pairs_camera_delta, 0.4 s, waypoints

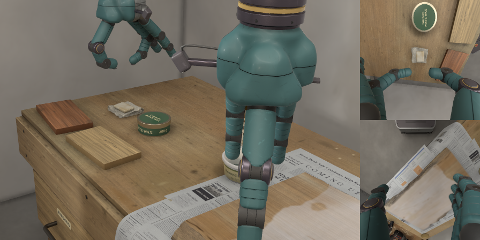R 105 90 712, -3 92 40, 17 -39 91, 202, tips 0 -119 232, 37 116 235, 0 116 235, -37 116 235. L -169 -163 1477, -3 91 40, -73 26 -63, 49, tips 0 40 208, 37 -164 206, 0 -37 211, -37 -164 207. Camera 598, 3 -92 -40

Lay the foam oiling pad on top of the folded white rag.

done
